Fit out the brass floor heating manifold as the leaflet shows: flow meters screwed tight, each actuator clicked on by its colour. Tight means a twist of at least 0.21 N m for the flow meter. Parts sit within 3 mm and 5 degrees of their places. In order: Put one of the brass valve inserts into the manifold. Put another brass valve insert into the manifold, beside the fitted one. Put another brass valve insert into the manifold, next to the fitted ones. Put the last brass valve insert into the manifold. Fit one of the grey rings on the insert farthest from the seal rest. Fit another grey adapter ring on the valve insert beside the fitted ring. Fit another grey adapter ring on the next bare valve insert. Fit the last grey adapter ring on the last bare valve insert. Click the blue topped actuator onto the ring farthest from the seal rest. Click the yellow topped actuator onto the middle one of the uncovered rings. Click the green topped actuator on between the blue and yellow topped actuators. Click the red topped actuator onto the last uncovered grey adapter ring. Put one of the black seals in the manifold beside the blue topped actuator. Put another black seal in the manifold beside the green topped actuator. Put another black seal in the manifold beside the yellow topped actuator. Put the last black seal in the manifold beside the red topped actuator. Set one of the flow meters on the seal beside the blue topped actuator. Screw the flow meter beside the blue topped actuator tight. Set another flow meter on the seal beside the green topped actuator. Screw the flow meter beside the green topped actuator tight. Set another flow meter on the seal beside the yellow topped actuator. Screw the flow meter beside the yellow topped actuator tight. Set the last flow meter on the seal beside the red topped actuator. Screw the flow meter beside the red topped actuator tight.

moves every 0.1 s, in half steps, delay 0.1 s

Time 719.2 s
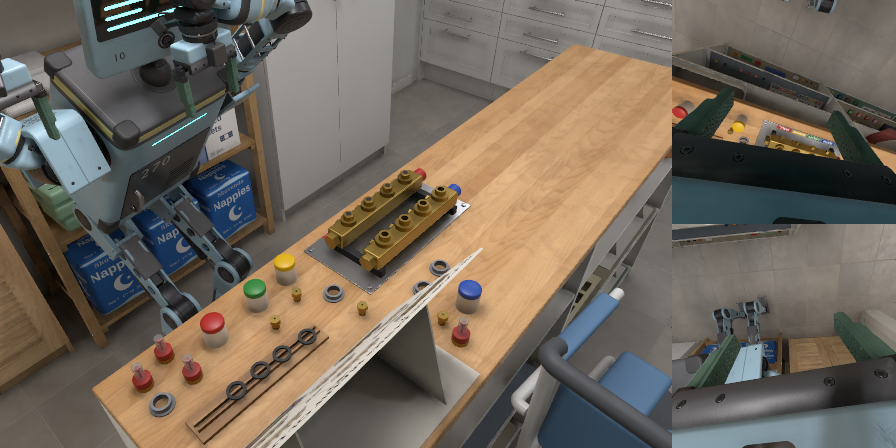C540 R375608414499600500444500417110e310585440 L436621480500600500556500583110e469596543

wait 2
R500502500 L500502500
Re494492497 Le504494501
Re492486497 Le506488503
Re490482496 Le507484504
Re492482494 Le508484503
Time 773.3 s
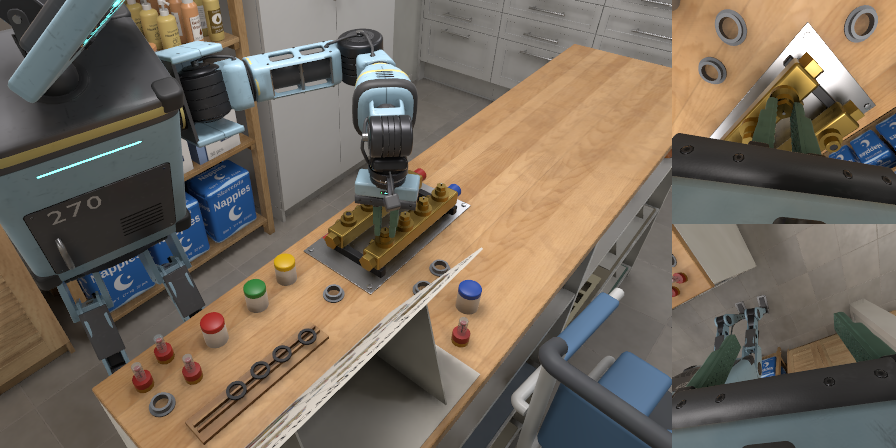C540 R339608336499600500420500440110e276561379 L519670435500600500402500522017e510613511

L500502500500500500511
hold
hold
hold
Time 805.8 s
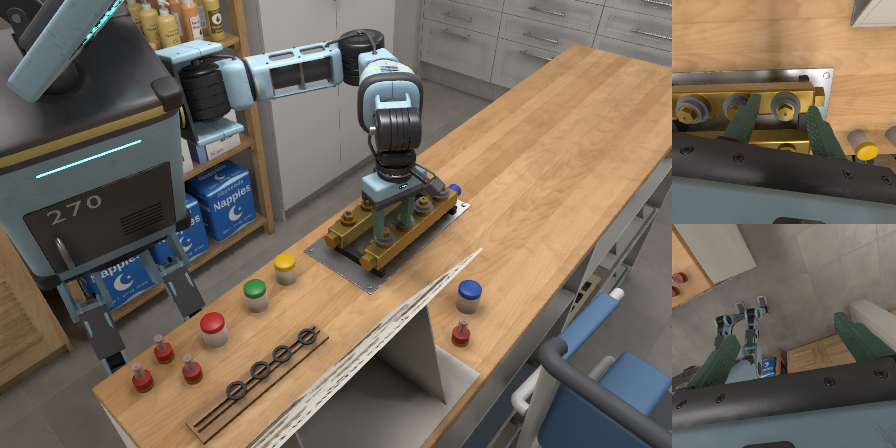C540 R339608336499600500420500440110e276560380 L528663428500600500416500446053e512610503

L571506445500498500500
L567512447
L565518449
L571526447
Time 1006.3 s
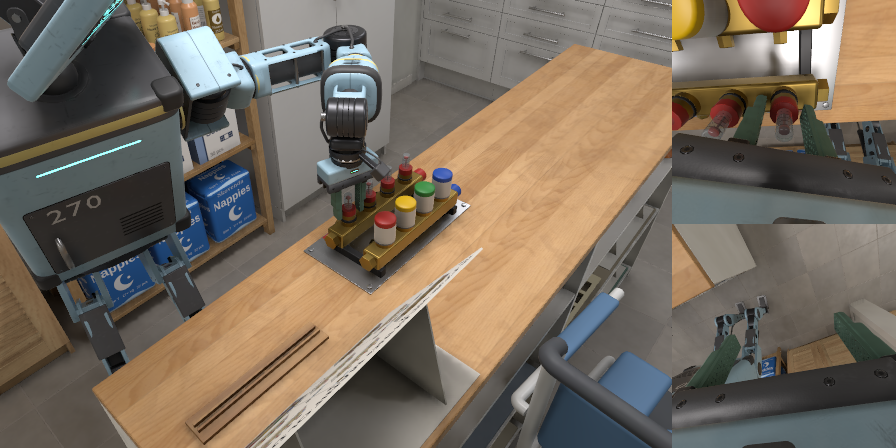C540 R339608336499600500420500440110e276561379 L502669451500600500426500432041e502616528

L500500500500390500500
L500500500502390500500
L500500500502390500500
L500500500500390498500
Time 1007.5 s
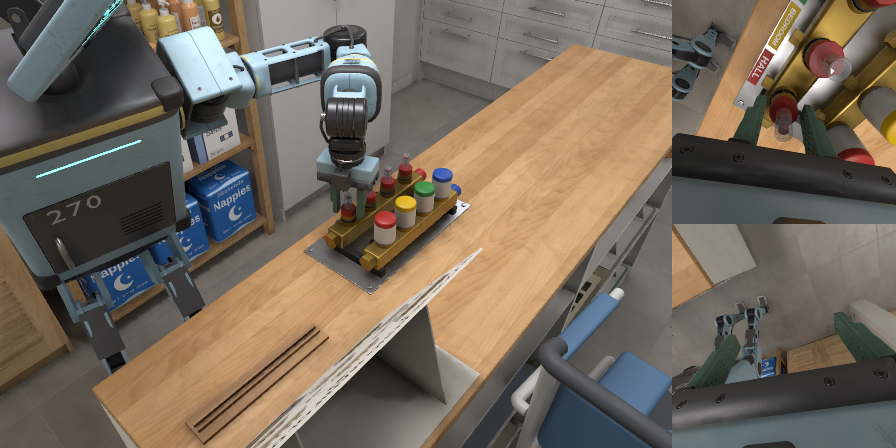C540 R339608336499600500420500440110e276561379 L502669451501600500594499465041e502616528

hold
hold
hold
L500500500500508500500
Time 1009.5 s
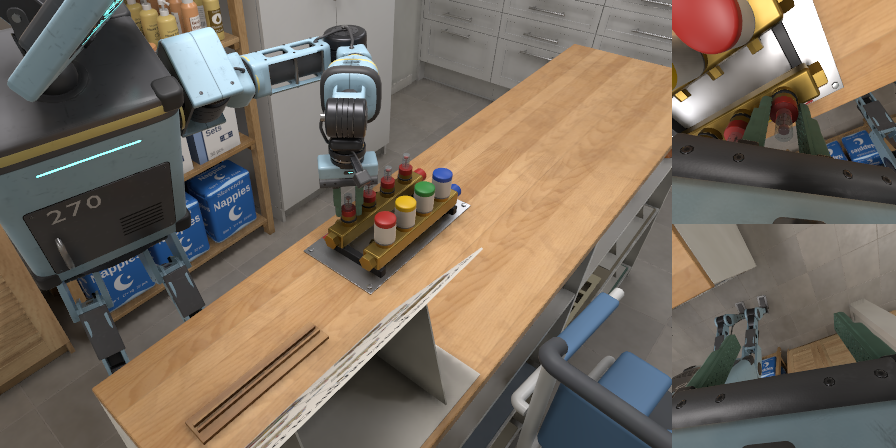C540 R339608336499600500420500440110e276561379 L502670451501600500401501512030e502616528

L500500500500608502500
L500500500500608502500
L500500500500610502500
L500500500502610502500
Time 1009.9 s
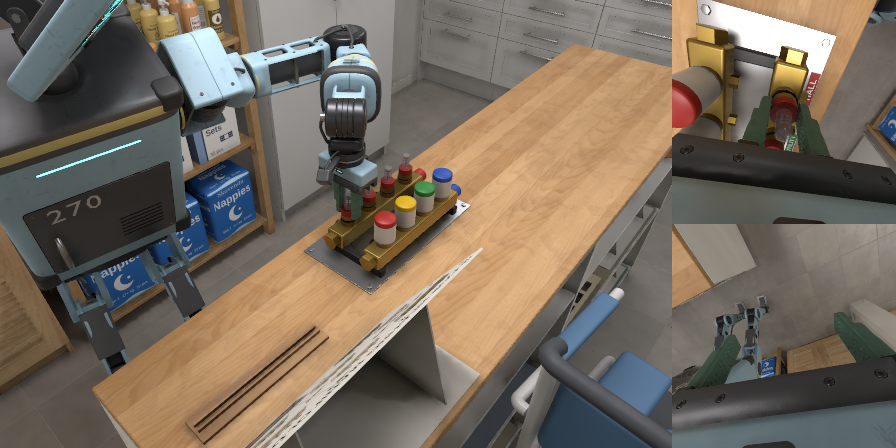C540 R339608336499600500420500440110e276561379 L502670451501600500441500581030e502616528

L500500500502610500500
L500500500502610500500
L500500500502610500500
L500500500502610500500
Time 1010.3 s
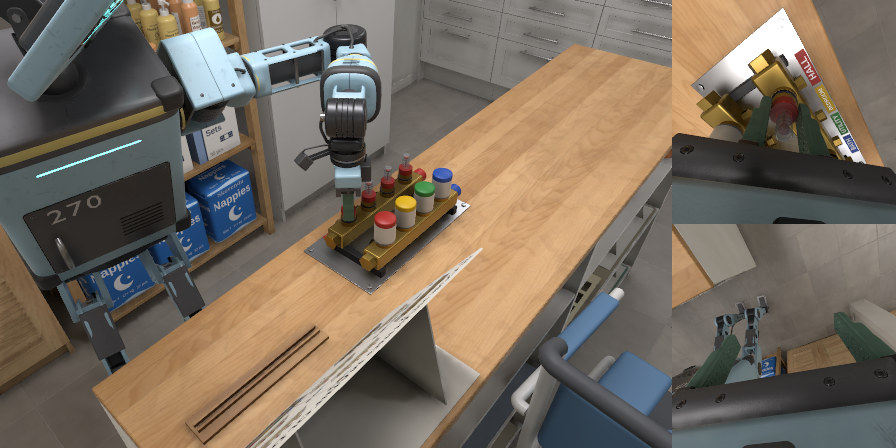C540 R339608336499600500420500440110e276561379 L502670451501600500519500598030e502616528

L500500500502610500500
L500500500502610500500
L500500500502610500500
L500500500502602500500
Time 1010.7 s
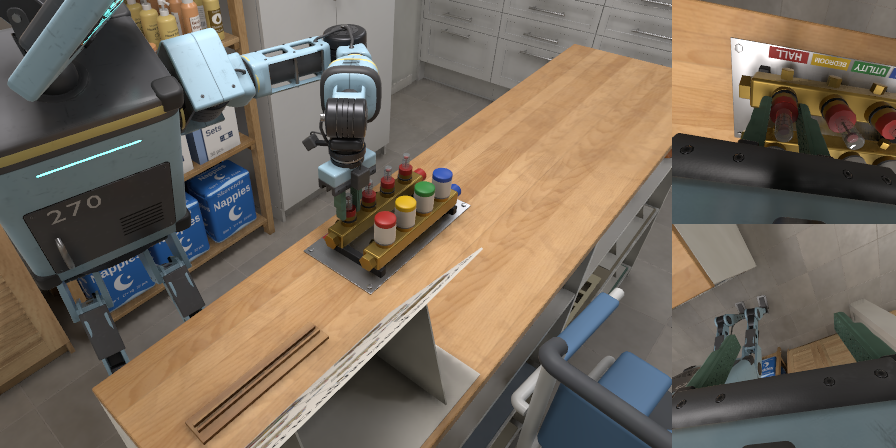C540 R339608336499600500420500440110e276561379 L502670451501600500590499544030e502616528

L500500500500564500500
L500500500500524500500
hold
hold
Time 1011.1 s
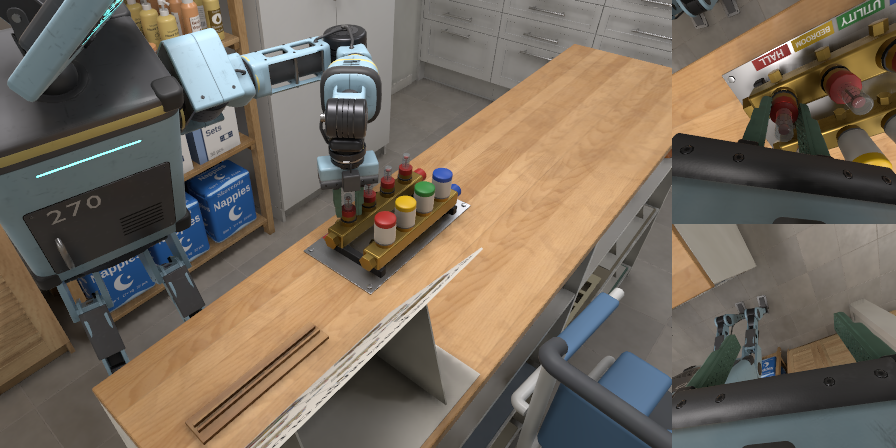C540 R339608336499600500420500440110e276561379 L502670451501600500599499516030e502616528

L500500500500500500511
hold
hold
hold
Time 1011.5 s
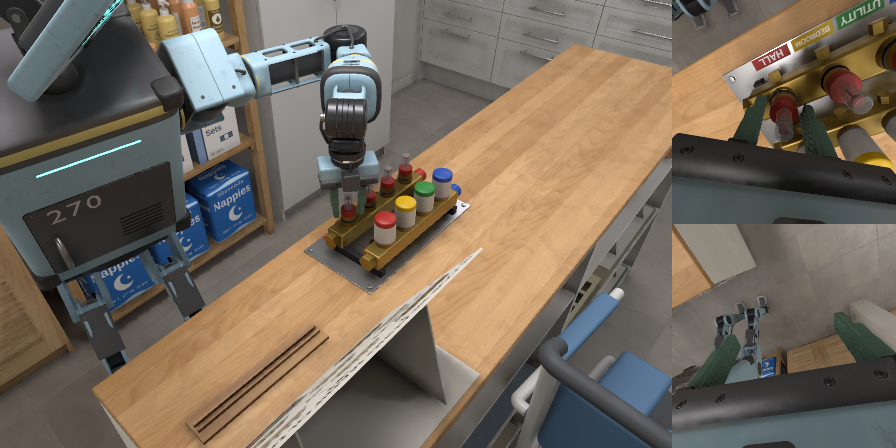C540 R339608336499600500420500440110e276561379 L502670451501600500599499516041e502616528

L500500500500492500500
L500500500500456500500
L500500500500418500500
L500500500500400500500
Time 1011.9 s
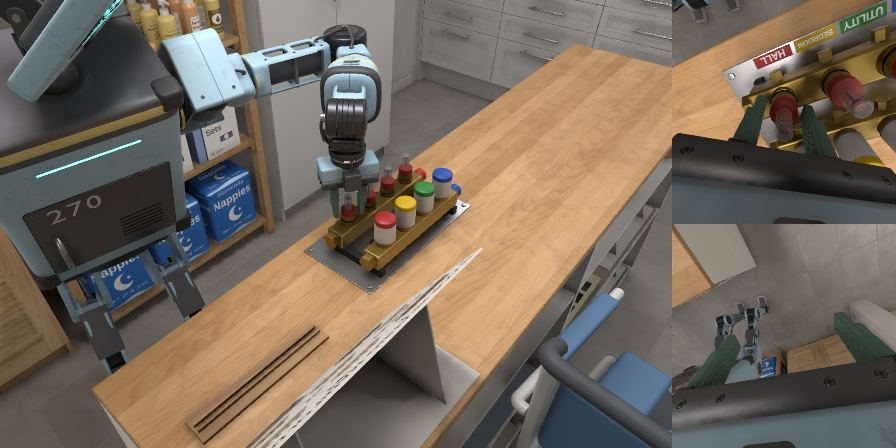C540 R339608336499600500420500440110e276561379 L502670451501600500593499537041e502616528

L500500500500396500500
L500500500500394500500
L500500500500394500500
L500500500500396500500
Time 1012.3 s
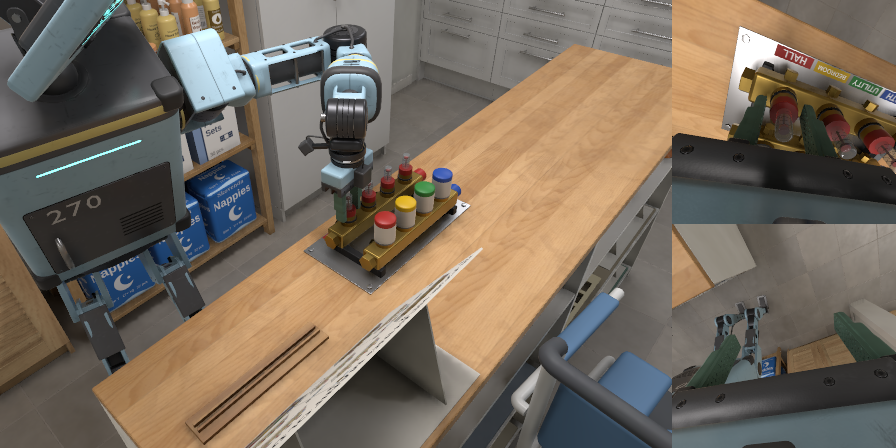C540 R339608336499600500420500440110e276561379 L502670451501600500530499595041e502616528

L500500500500396500500
L500500500500396500500
L500500498500396498500
L500500498500394498500
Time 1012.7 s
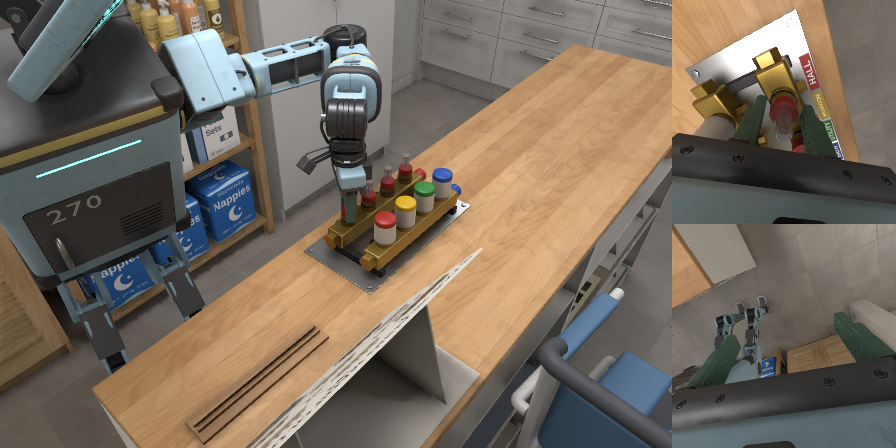C540 R339608336499600500420500440110e276561379 L502670451501600500454500589041e502616528

L500500500500394500500
L500500500500396500500
L500500500500396500500
L500500500500396500500
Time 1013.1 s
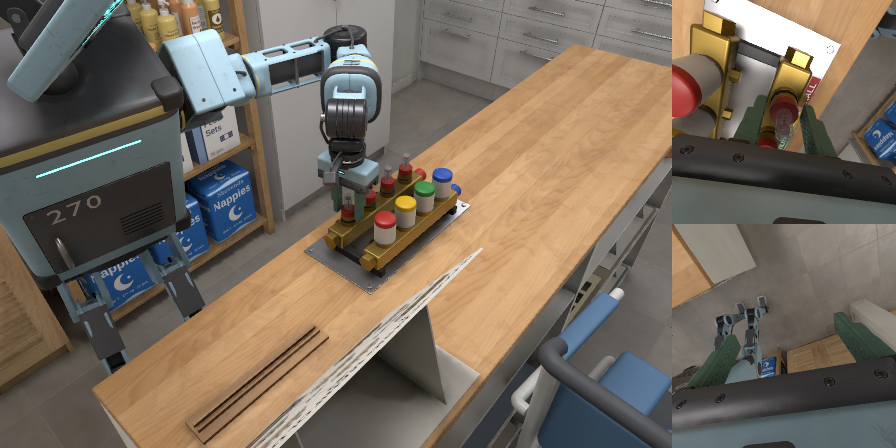C540 R339608336499600500420500440110e276561379 L502670451501600501408501540041e502617528

L500500500500396500500
L500500500500394500500
L500500500500394500500
L500500500500396498500
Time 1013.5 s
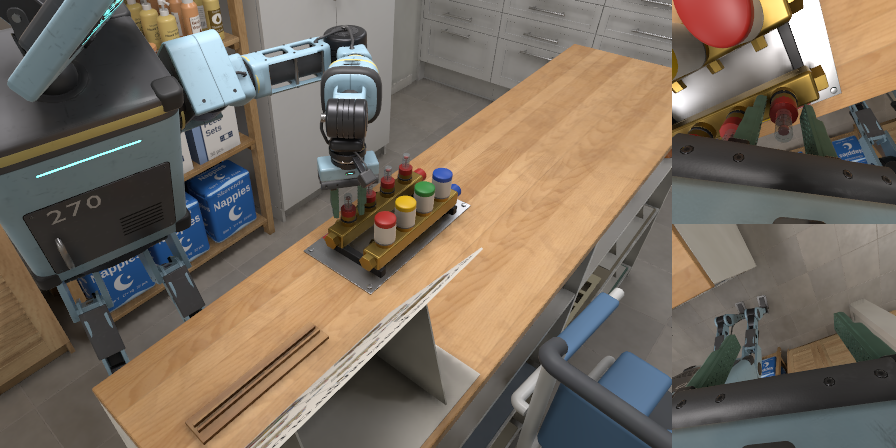C540 R339608336499600500420500440110e276561379 L502670451500600500407500463041e502616528

L500500500500396498500
L500500500500396500500
L500500500500396500500
L500500500500396500500
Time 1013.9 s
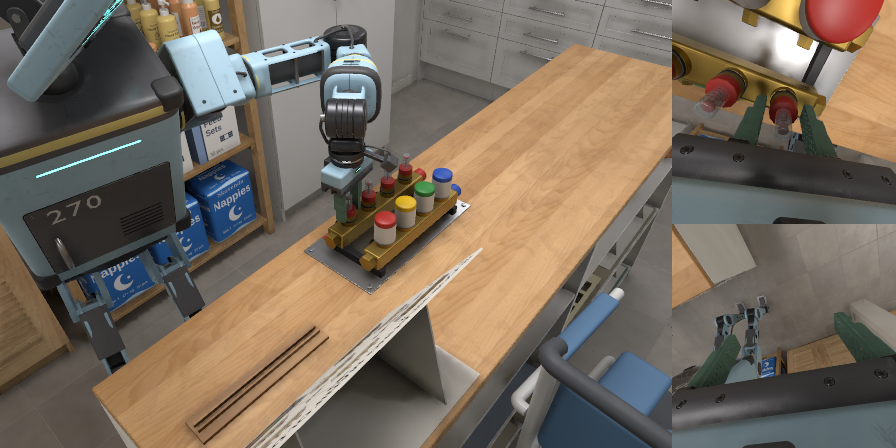C540 R339608336499600500420500440110e276561379 L502670451501600500460501408041e502616528

L500500500500402500500
L500500500500438500500
L500500500500478500500
hold
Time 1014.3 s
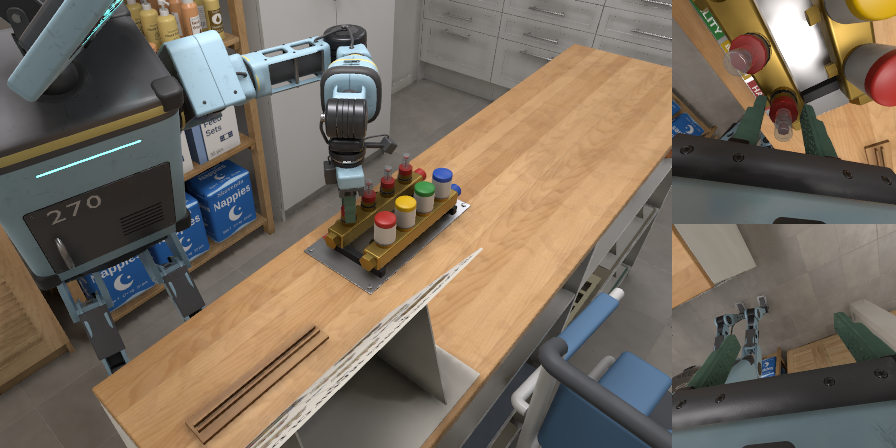C540 R339608336499600500420500440110e276561379 L502670451501600500516500401041e502616528

L500500500500500500460
hold
hold
hold
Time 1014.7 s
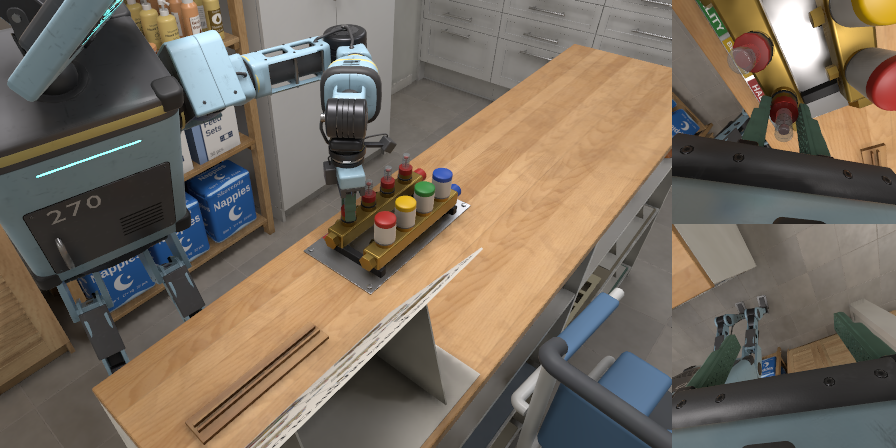C540 R339608336499600500420500440110e276561379 L502670451501600500516500401030e502616528

L500500500500508500500
L500500500500544500500
L500500500500582500500
L500500500500598500500
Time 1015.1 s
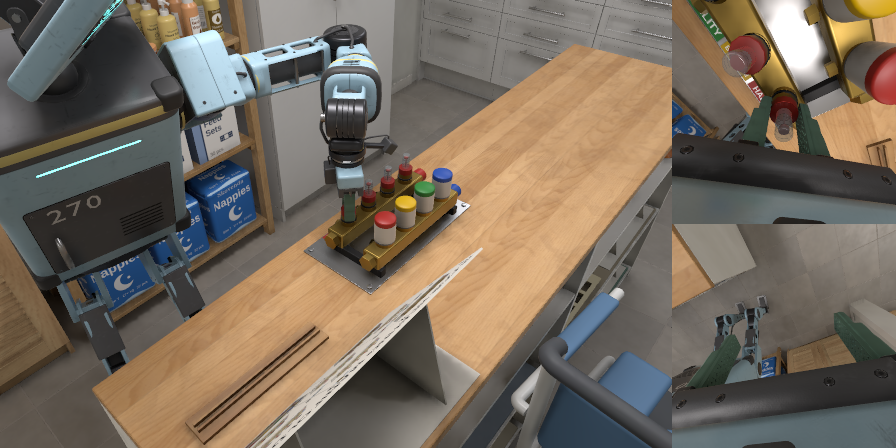C540 R339608336499600500420500440110e276561379 L502670451501600500485501401030e502616528

L500500500500602500500
L500500500500602500500
L500500500500602500500
L500500500500604500500
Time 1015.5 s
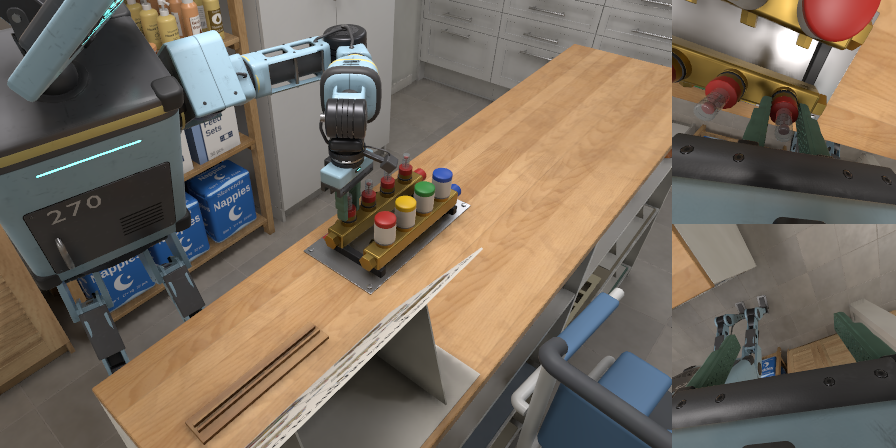C540 R339608336499600500420500440110e276561379 L502670451501600500427501432030e502616528

L500500500500604502500
L500500500500602502500
L500500500500602502500
L500500500500604502500
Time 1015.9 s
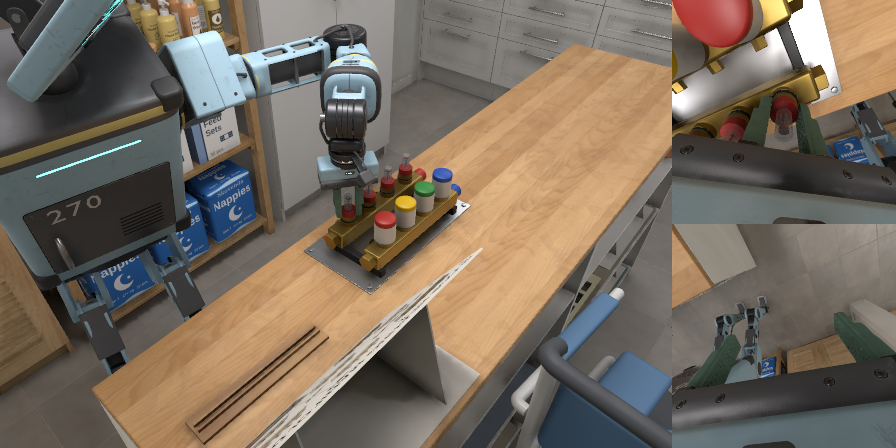C540 R339608336499600500420500440110e276561379 L502670451501600500400501502030e502616528

L500500500500604502500
L500500500500602502500
L500500500502602502500
L500500500502602500500
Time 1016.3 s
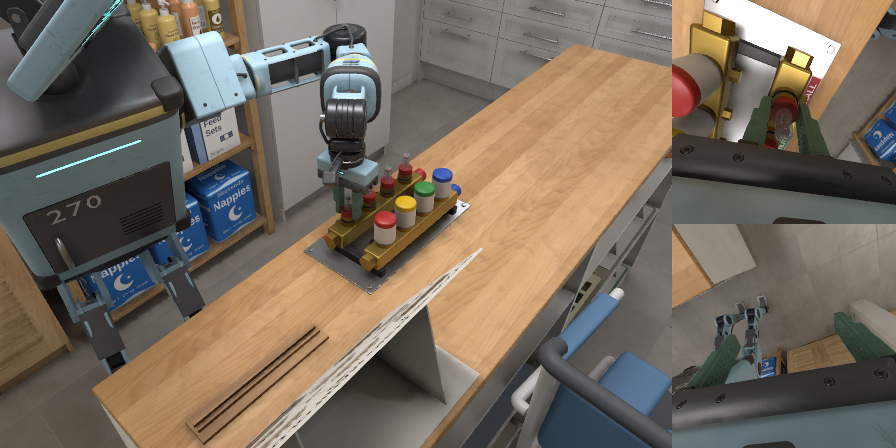C540 R339608336499600500420500440110e276561379 L502670451501600500430501571030e502616528

L500500500502604502500
L500500500500606502500
L500500500500600500500
L500500500500562500500
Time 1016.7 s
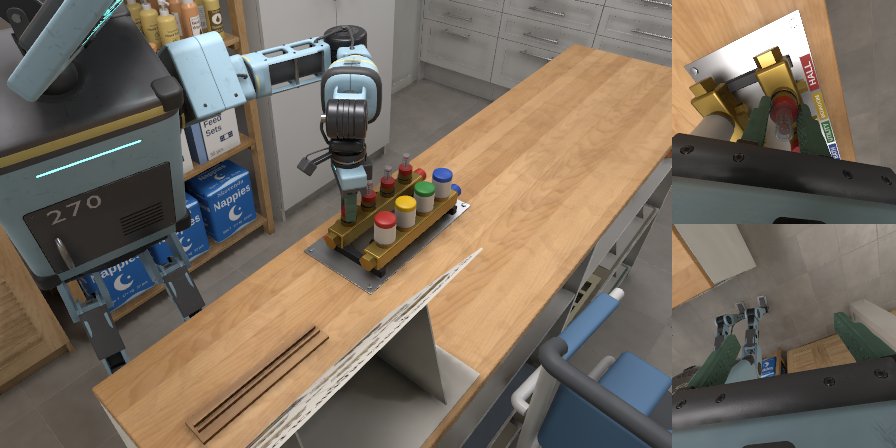C540 R339608336499600500420500440110e276561379 L502670451501600500497500600031e502616528

L498500500500524500500
L500500500500506500500
hold
hold
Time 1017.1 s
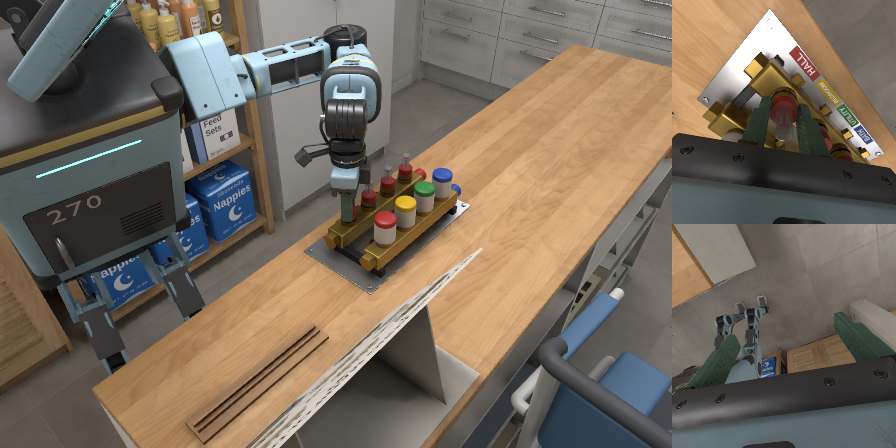C540 R339608336499600500420500440110e276561379 L502670451501600501516499599030e502616528

L500500500500502500510
hold
hold
hold
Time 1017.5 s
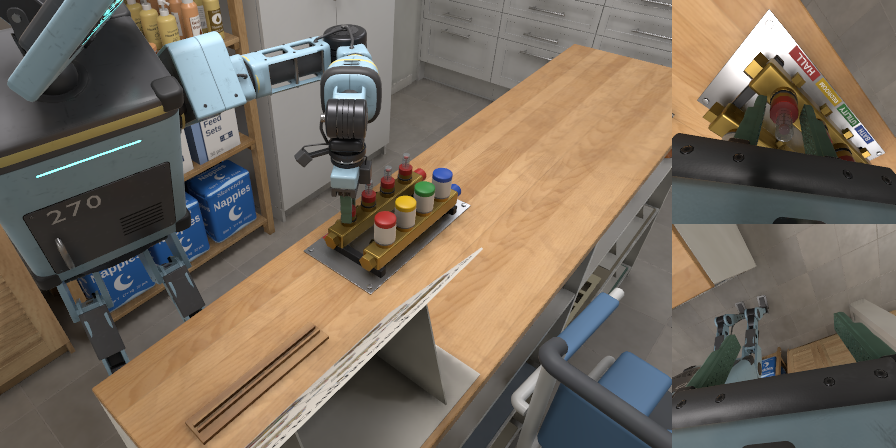C540 R339608336499600500420500440110e276561379 L502670451501600501517499599040e502616528

hold
hold
L496466498
L492430496
L478410490
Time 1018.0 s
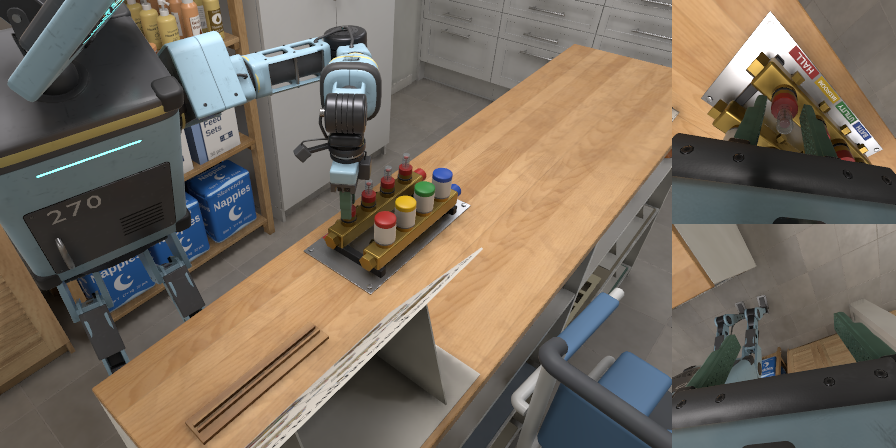C540 R339608336499600500420500440110e276561379 L501662451501600500516500599040e502617527

L464410483
L456430477e531548426
L452454475e527518432
L448466475e523490440
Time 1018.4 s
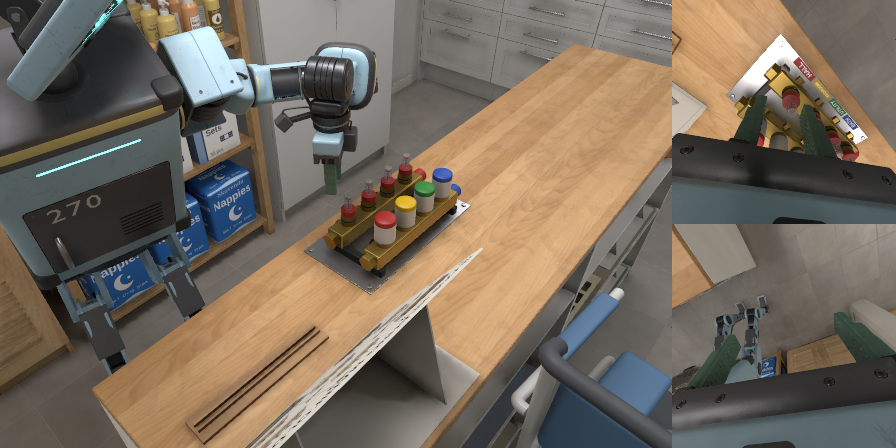C540 R339608336499600500420500440110e276560379 L492647446501600500516500599040e508625514

L438472473e523482438
L432476471e521480432
L434488471e515478432
L448496475e509478446
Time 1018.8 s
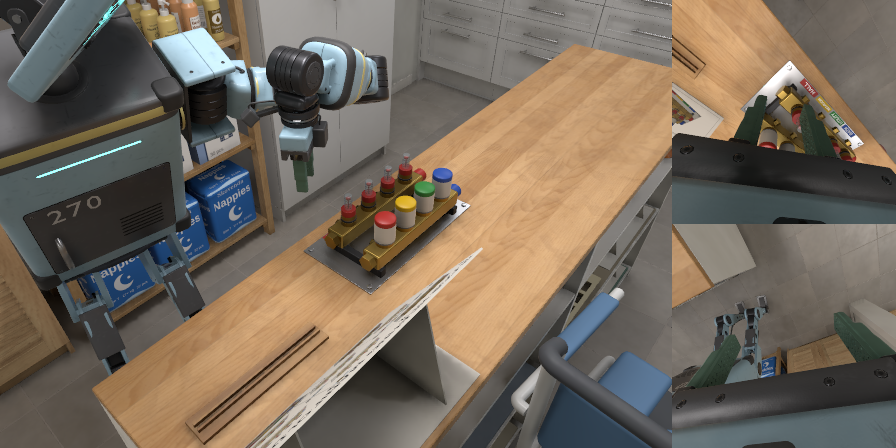C540 R339608336499600500420500440110e276561380 L479643440501600500516499599040e513621500

L472500486e504486474
hold
hold
hold
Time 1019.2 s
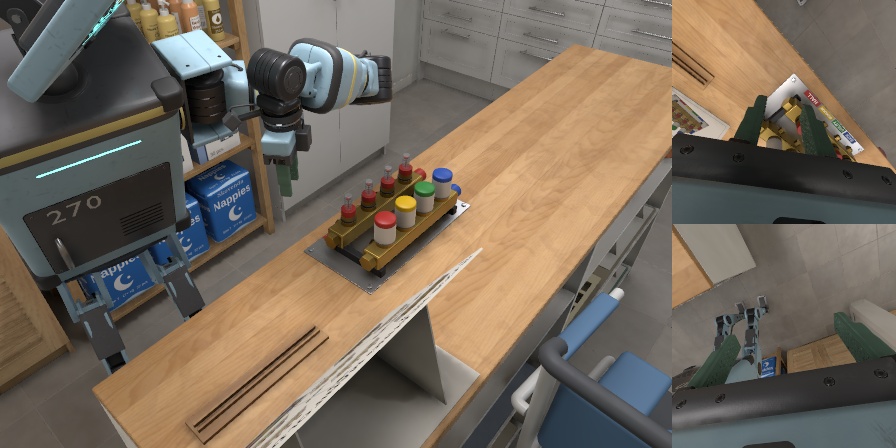C540 R339608336499600500420500440110e276561379 L475643439501600500516500599040e513620497

L500500500
hold
hold
hold
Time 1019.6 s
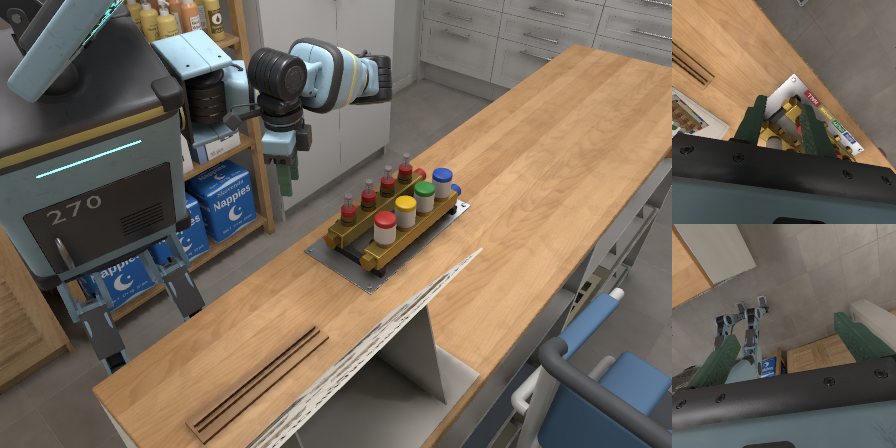C540 R339608336499600500420500440110e276561379 L475643439501600500516500599040e513620497

hold
hold
hold
hold
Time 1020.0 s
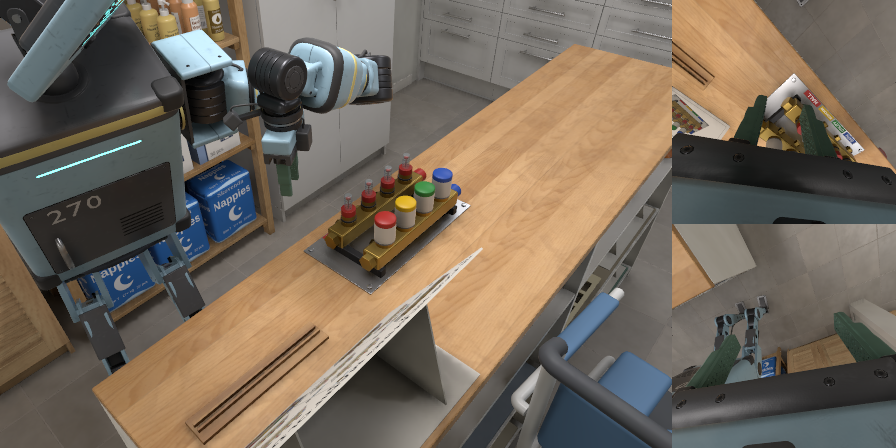C540 R339608336499600500420500440110e276561379 L475643439501600500516500599040e513620497

done
